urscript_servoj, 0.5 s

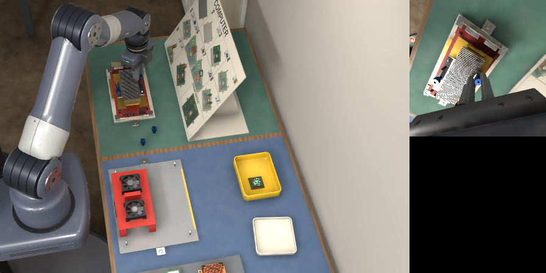R joints -53 49 72 0 59 -86, 376 425 878, 0 0 -100, 65 76 0, 14. Torso joints 485. Base. Camera 236 -845 2269, 17 57 -80, 98 -21 6
servoj([-0.9311, 0.8568, 1.2535, -0.0012, 1.0333, -1.4971])
rq_move(222)
set_torso([0.485])
set_base([0.000, 0.000, 0.0000])

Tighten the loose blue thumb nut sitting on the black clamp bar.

servoj([-0.9262, 0.8653, 1.2359, -0.0049, 1.0401, -0.3233])
rq_move(233)
